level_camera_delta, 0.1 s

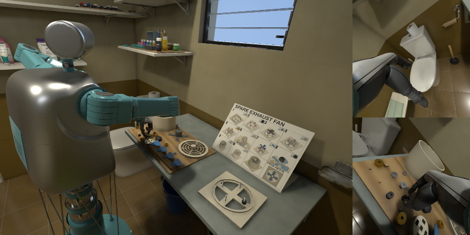R -168 592 1013, 0 100 0, 62 0 79, 10, tips 15 29 124, 15 64 125, 6 43 74. L -540 470 1222, 0 100 0, -28 0 -96, 96, tips 15 12 123, 21 -106 124, 4 -106 125. Base. Camera 627, 2 42 91, 100 -4 0

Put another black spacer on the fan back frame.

R500512500500500500494t500504500i500495500m500500500 L500500500
